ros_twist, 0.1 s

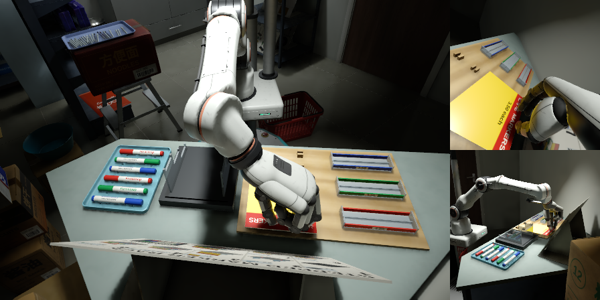R 791 56 53, 13 -3 -99, 22 98 0, 24, tips 21 43 177, 34 90 178, 9 88 178, -14 57 94, -30 55 84. Base. Camera 1128 -48 593, -73 -2 -69, 4 100 -7

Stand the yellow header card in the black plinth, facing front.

twist: {linear: {x: 0.000, y: 0.000, z: 0.000}, angular: {x: 0.00, y: 0.00, z: 0.00}}
gripper: {position: 0.122}
thumb: {thumb_x: -0.001, thumb_y: -0.331, thumb_z: -0.076}
index: {index_x: -0.008, index_y: 0.347, index_z: -0.128}
middle: {middle_x: 0.000, middle_y: 0.365, middle_z: -0.068}
ring: {ring_x: -0.030, ring_y: 0.230, ring_z: 0.390}
little: {little_x: 0.000, little_y: 0.030, little_z: 0.270}
cmd_vel: {linear: {x: 0.000, y: 0.000}, angular: {z: 0.00}}
